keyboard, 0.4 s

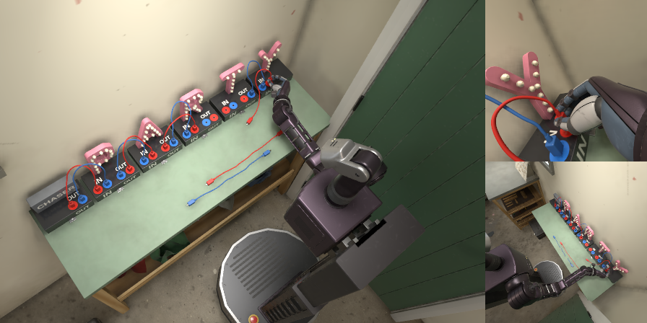R 266 1361 987, -56 37 74, 77 -7 63, 7, tips 13 27 105, 21 45 105, 5 49 106, -9 36 47, -18 35 42. Base. Camera 2285, 10 90 42, 99 -11 0

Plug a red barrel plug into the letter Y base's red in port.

> f16 s1 q6 x7 thumb 1 5 -3 index 0 -3 -1 middle 0 -2 -1
